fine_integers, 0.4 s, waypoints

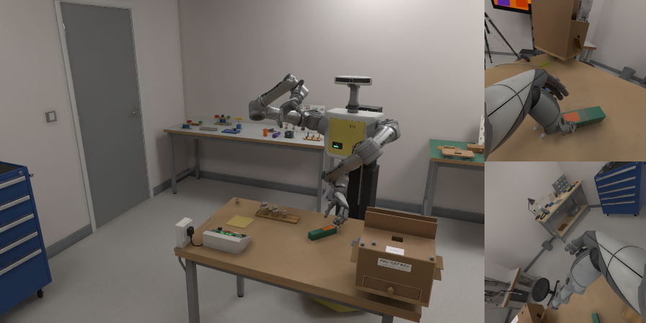R 626 -54 608, 51 73 -46, 72 -65 -23, 104, tips 9 -10 133, 25 112 135, 7 113 135, -11 113 131. L 518 125 90, 62 -25 -74, -38 -93 0, 59, tips 12 -13 134, 25 -89 135, 7 -89 135, -11 -90 131. Base. Camera 2079 851 962, -72 -61 -32, -64 77 -1
62604,-5404,60848,-21305,-7709,-11338,10370,876,-998,13307,2490,11227,13491,653,11271,13534,-1139,11311,13134,51821,12476,9041,27575,-5413,10618,5935,1246,-1327,13401,2467,-8875,13547,655,-8888,13544,-1144,-8951,13142,0,0,0

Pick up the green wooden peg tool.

62660,-5412,60816,-21318,-7711,-11323,10370,877,-993,13308,2491,11222,13493,655,11266,13535,-1140,11305,13136,54494,11216,3138,27573,-5419,10628,5957,1274,-1298,13405,2465,-8889,13547,678,-8821,13540,-1147,-8935,13141,-2,5,1
